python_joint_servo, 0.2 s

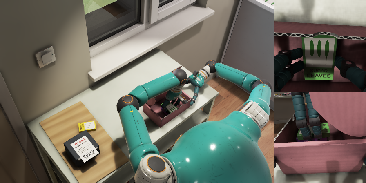R joints 45 68 -28 80 144 -80 -7, 463 -249 46, -11 95 -31, 99 11 0, 126, tips 0 -76 145, 12 75 145, -12 74 146. L joints 111 11 -76 78 80 -90 7, 437 -149 37, 9 4 -99, -12 99 3, 46, tips 0 30 145, 12 -34 146, -12 -32 147. Torso joints 409. Base. Camera -262 546 1242, 54 -38 -75, -55 -83 2
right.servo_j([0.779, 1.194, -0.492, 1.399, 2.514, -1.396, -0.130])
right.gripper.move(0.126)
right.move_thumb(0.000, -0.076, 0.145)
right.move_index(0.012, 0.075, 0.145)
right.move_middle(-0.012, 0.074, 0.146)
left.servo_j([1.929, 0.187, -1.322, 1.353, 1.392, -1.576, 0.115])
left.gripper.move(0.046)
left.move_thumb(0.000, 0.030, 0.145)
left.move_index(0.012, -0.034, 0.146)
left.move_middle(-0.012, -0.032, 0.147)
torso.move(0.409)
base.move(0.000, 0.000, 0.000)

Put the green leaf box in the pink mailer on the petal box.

right.gripper.move(0.118)
right.move_thumb(0.000, -0.051, 0.151)
right.move_index(0.012, 0.059, 0.150)
right.move_middle(-0.012, 0.054, 0.151)
left.servo_j([1.927, 0.185, -1.323, 1.351, 1.392, -1.574, 0.113])
left.gripper.move(0.032)
left.move_thumb(0.000, 0.024, 0.144)
left.move_index(0.012, -0.032, 0.146)
left.move_middle(-0.012, -0.024, 0.145)
